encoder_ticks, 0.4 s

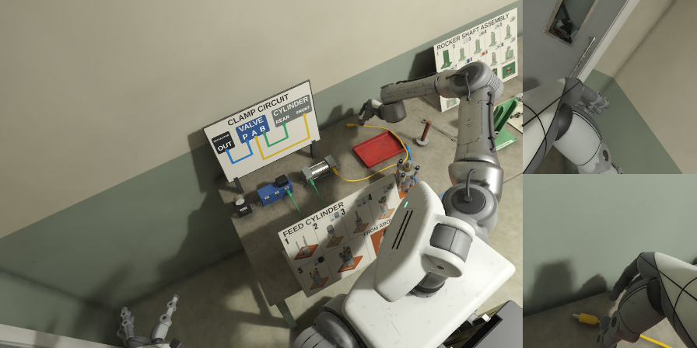R joints 79 75 -116 77 -143 16 -44, 700 -534 881, 41 35 -84, 65 -76 1, 13, tips 16 30 122, 18 71 123, 7 47 80, -11 44 72. L joints -29 53 70 141 -119 69 -76, 390 494 1232, 89 -32 -32, -34 -94 0, 104, tips 9 10 133, 25 -112 135, 6 -113 135, -11 -113 131. Torso joints 755. Base. Camera 23 256 1990, 54 -20 -82, -57 -81 -17
2945,2900,728,2926,420,2229,1552,13,16,30,122,18,71,123,7,47,80,-11,44,72,1724,2648,2841,3654,689,2837,1183,104,9,10,133,25,-112,135,6,-113,135,-11,-113,131,755,0,0,2048

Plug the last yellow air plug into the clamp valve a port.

2925,2869,746,2899,416,2238,1562,13,17,30,122,18,72,123,7,47,80,-11,44,72,1724,2649,2839,3653,687,2837,1184,104,9,10,133,25,-112,135,6,-113,135,-11,-113,131,755,0,0,2048
